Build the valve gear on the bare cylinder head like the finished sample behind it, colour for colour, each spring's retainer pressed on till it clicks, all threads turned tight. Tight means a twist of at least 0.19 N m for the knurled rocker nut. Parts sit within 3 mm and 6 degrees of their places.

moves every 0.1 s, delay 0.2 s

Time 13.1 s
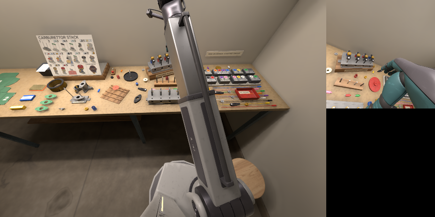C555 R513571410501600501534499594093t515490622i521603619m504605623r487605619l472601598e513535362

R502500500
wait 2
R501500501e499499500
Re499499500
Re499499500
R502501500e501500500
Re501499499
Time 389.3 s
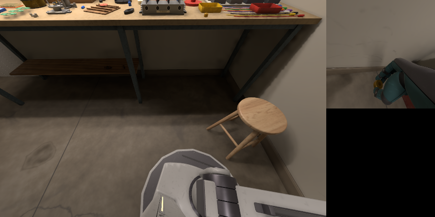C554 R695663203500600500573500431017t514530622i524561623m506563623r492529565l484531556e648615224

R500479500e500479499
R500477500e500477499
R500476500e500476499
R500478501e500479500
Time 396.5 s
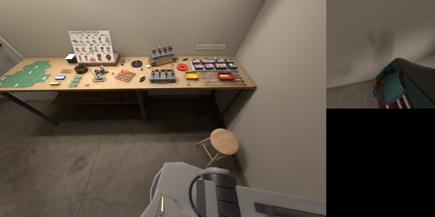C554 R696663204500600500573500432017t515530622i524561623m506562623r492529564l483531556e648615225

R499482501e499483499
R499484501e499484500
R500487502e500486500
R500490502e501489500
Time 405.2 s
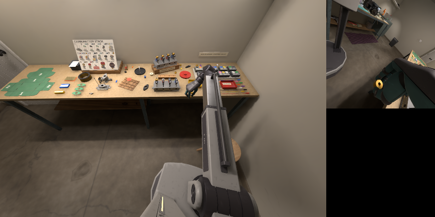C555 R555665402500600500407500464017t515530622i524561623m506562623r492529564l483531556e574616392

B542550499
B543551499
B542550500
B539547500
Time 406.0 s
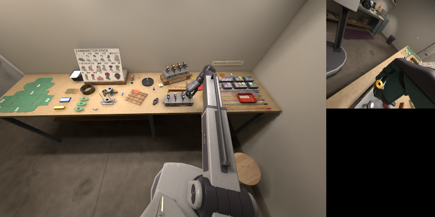C555 R554668404500600500407500463017t515530622i524561623m506562623r492529564l483531556e574618393

B516519499
B509511500
hold
hold
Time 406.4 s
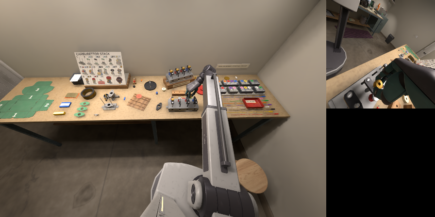C555 R556667399500600500407500464017t515530622i524561623m506562623r492529564l483531556e576618388

R499505495t500514495i499493498m500493497
R497510494
R498508497
R500502499
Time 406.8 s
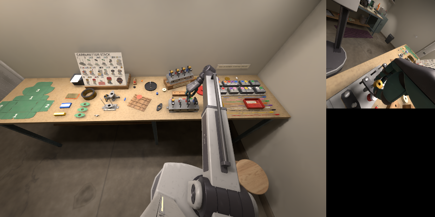C555 R556668398500600500407500464017t515530622i524561623m506562623r492529564l483531556e576619387

hold
hold
hold
hold
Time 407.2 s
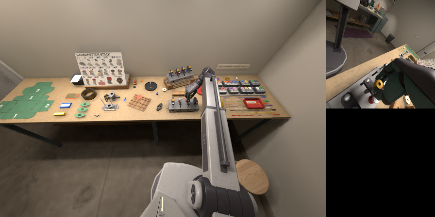C555 R555670397500600500407500464017t514530622i524561622m506562623r492529564l483531556e575620386

hold
R501501501
R501503502
R501504502t502514496m500492497
R502504501
R502503500
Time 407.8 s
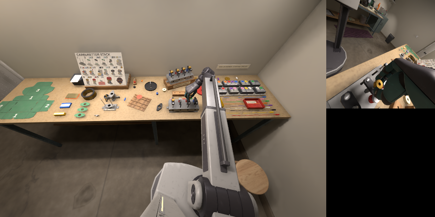C555 R555671398500600500407500464017t514530622i524561622m506562623r492529564l483531556e575621387

R501503500
hold
R501503500
R501504500
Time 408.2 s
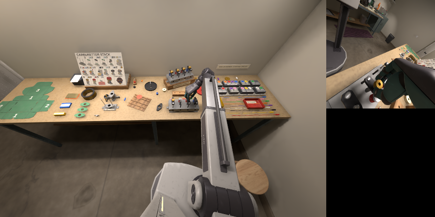C555 R555673398500600500407500464017t515530622i524561622m506562623r492529564l483531556e575622387

R501503500
R501503500
R501503500
R501503500
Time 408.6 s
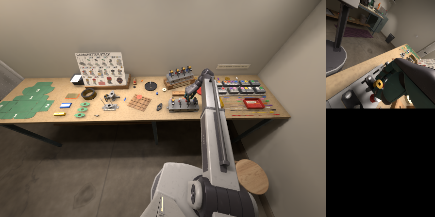C555 R555674398500600500407500464017t515530622i524561622m506562623r492529564l483531556e575623387

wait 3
R502501500
hold
R502502500
R501500501
hold
hold
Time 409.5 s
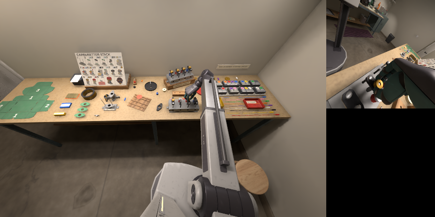C555 R555675398500600500407500464017t515530622i524561622m506563623r492529564l483531556e575625387

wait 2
Rt503514495i498492498
Rt503518494i497491498m500490496
R502499502i497490498
R502499502500513500500t502518493
R501499502500535500500i498489497m499489495
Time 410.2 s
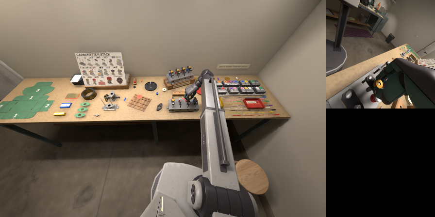C555 R555675398500600500407500464017t516531622i524562623m506563623r492529564l483531556e575625387

R501499501500549500500
R501499501500553500500
R501499501500554500500
R501499501500554500500
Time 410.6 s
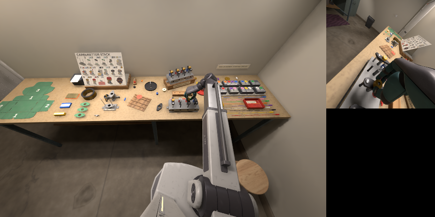C555 R555675398500600499402500518016t517531622i523562623m506562623r492529564l483531556e578624376

R502499501500554499500t499518493m500491496
R502500501500554499500
R501500500501554499500
R502500500501554499500
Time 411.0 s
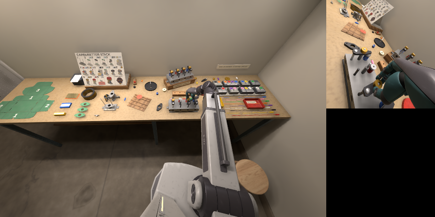C555 R555675398500600499446501584016t516530622i523562623m506562623r492529564l483531556e571624355

R502500501500554499500
R502500501500553499500
R502500500500554499500
R502500500500554499500
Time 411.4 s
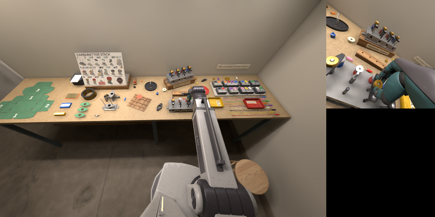C555 R555675398500600499525501597016t515530622i523562623m506562623r492529564l483531556e554624346

R502500501500554499500
R502500501499554499500
R502500500499554499500
R502500500499555500500
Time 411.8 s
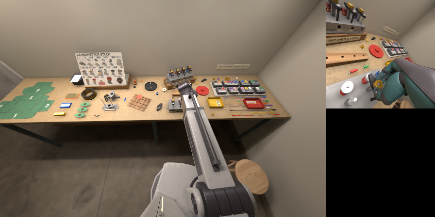C555 R555675398500600501587500548016t514530622i523561623m506562623r492529564l483531556e537624354

R501500500499554500500
R501499501498554500500
R501499501498541500500
R501499500499519500500
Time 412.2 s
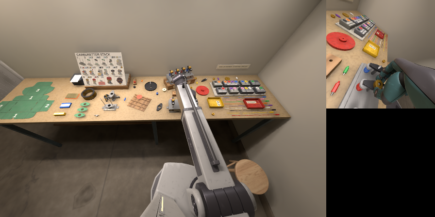C555 R555674399500600501598500478016t514530622i523561623m506562623r492529564l483531556e530624376

R501499500499505501500
hold
hold
R500499500500499501500t502509497i500495499m500495498r500500499
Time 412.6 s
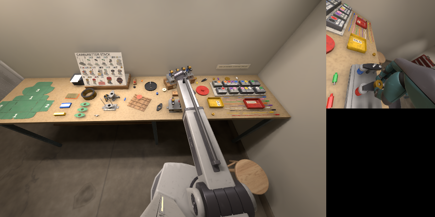C555 R555674399501600500582499443017t513530621i523561623m506563623r492529564l483531556e532624386

R500498499t501500500i500501500m500499500r500500499l499500500
Rt500499500m500501500r499500500l500500499
R500497499500497500500r499500500l501500500
R500498499500479500500t499499500i499500500r500500501l501500500
